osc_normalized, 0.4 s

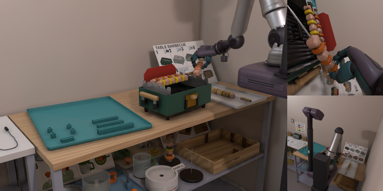R 495 16 200, 56 -21 -80, 68 67 30, 26, tips 14 25 124, 24 65 126, 6 66 125, -10 43 56, -22 42 51. Base. Camera -625 1162 520, 78 -56 -29, -58 -81 -1

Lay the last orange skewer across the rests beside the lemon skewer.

[-0.083, 0.432, 0.006, 0.028, -0.055, -0.454, 0.77, 0.000, 0.000, 0.000, 0.000, 0.000, 0.000, 0.000, 0.000, 0.000, 0.000, 0.000, 0.000, 0.000, 0.000, 0.000, 0.000, 0.000, 0.000]
